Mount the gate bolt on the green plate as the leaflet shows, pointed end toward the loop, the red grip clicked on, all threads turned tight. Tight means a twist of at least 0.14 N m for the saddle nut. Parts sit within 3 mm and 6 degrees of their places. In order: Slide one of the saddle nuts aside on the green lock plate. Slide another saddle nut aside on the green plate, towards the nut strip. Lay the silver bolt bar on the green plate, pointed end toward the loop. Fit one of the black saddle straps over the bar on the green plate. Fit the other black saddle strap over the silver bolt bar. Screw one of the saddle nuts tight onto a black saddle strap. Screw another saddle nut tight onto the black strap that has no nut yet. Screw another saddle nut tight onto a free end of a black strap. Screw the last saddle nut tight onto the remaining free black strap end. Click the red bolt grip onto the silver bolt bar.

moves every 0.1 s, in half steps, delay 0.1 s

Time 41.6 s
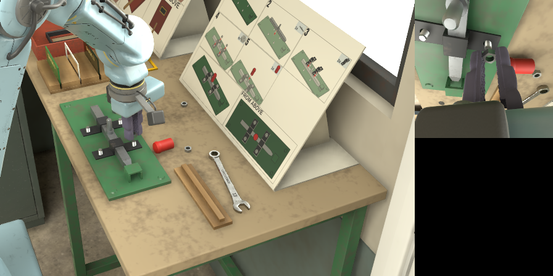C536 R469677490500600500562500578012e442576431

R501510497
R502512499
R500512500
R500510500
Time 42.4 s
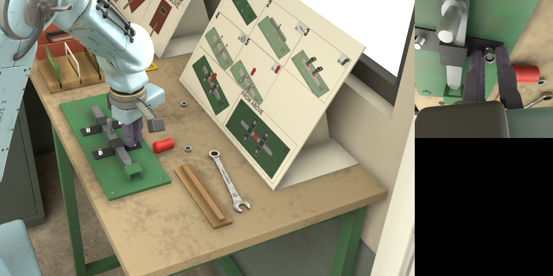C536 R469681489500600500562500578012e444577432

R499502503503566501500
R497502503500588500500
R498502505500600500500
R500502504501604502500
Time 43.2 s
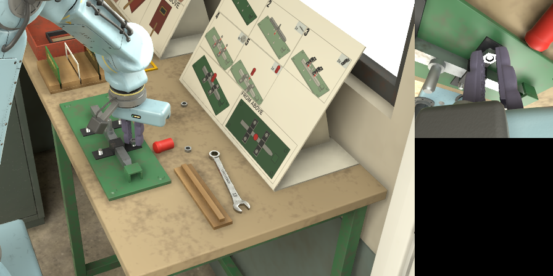C536 R468681491500600501592500461012e439577436

R503502503501608502500
R505502502501610502500
R504502500499612503500
R506502499501610502500
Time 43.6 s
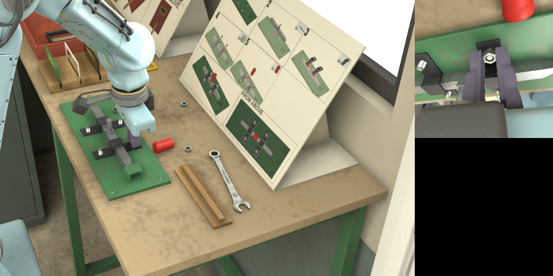C536 R469681492500600500535500406012e436577439

R505502498501612502500
R505502498501612502500
R505502496501610502500
R504502494501608502500
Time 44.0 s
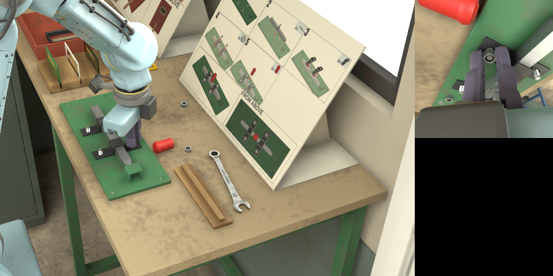C536 R471681492500600500454500411012e434577441

R504502494501610502500
R501502493501610502500
R501502493501612502500
R499502494501600502500
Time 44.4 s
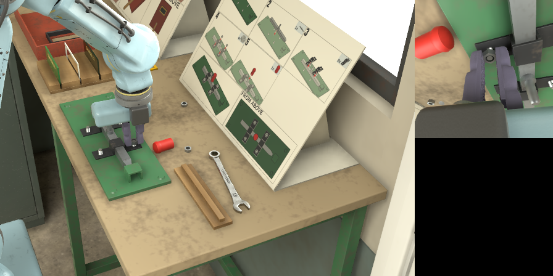C536 R471681491500600500404500473012e431577443

R499502494501586502500
R498502496500556500500
R499502498500524500500
hold
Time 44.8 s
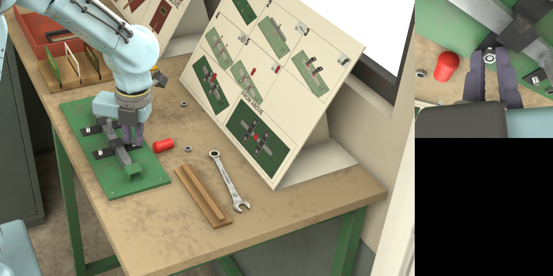C536 R471681490500600500404500526012e429577445

hold
R502500499500500500510
R504498498500494500505
R504492500500464500500
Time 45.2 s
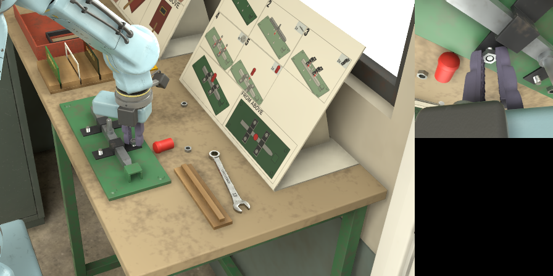C536 R471681490500600500404500527015e429577445

R504486505500430500500
R501488506500408500500
R500494509499396498500
R498498510499394498500
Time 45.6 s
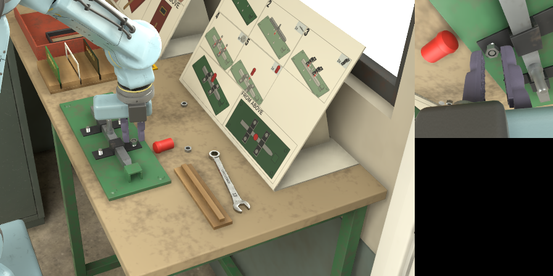C536 R472679491500600500404500472017e430577443

R497500508500394500500
R495502504500394500500
R495502502499394498500
R493500503497392499500
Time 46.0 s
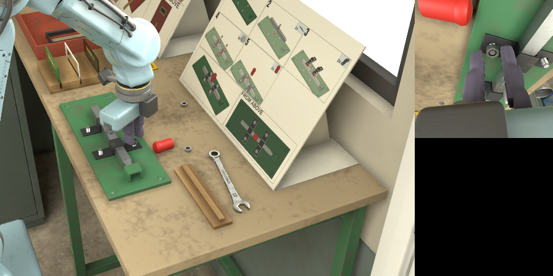C536 R471679492500600501454500411017e433577441

R493500503497392499500
R494500501500392500500
R492500497500394500500
R492500497499392498500
